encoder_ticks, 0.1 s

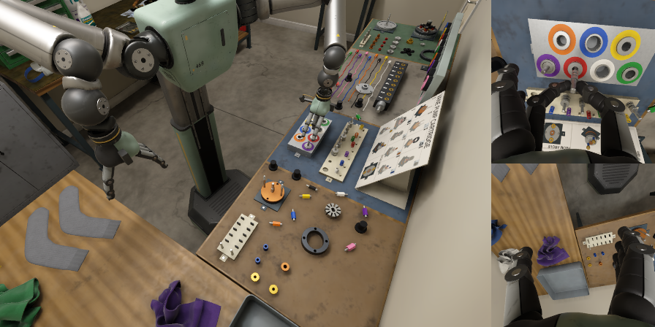R joints 17 131 -12 129 -68 35 35, 325 -456 1267, 0 0 -100, 0 100 0, 126, tips 0 -75 145, 23 74 147, 0 74 147, -23 74 147. L joints 100 53 -123 114 -62 -3 69, 454 270 999, 1 -6 -100, -17 98 -6, 5, tips 0 13 145, 23 -85 142, 0 -10 147, -23 -85 142. Torso joints 893. Base. Camera 822 -515 1789, -46 42 -78, 73 68 -6
2239,3544,1906,3520,1272,2444,2451,126,0,-75,145,23,74,147,0,74,147,-23,74,147,3187,2646,648,3347,1347,2014,2829,5,0,13,145,23,-85,142,0,-10,147,-23,-85,142,893,0,0,2048

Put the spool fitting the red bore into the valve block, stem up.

2240,3544,1906,3521,1272,2444,2451,126,0,-75,145,23,74,147,0,74,147,-23,74,147,3183,2644,648,3343,1350,2012,2827,0,0,8,143,23,-84,142,0,-3,144,-23,-84,142,893,0,0,2048
